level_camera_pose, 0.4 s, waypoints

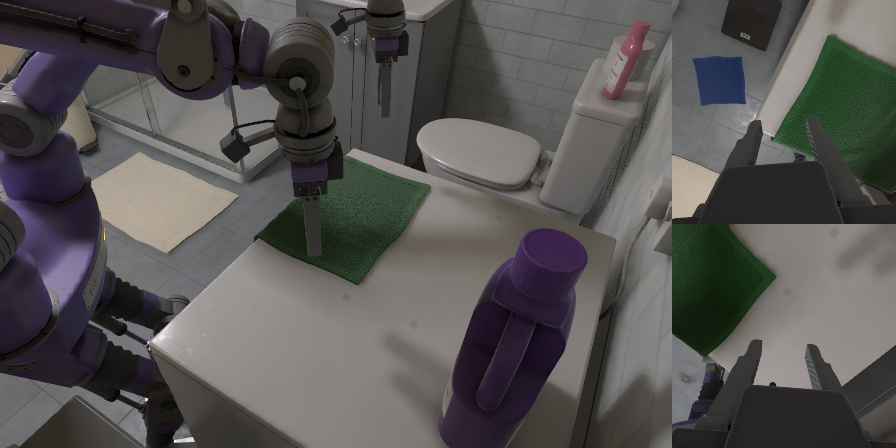R -28 433 451, 2 100 2, 12 1 -99, 45. L 97 440 822, 6 100 -4, 2 -4 -100, 45. Camera 1433, 1 68 73, 100 -1 0
R493608363502600502512501401045 L524610455506600496502496400045

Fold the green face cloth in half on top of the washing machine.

R506628372508600504488505401029 L541628436517597485460493409029
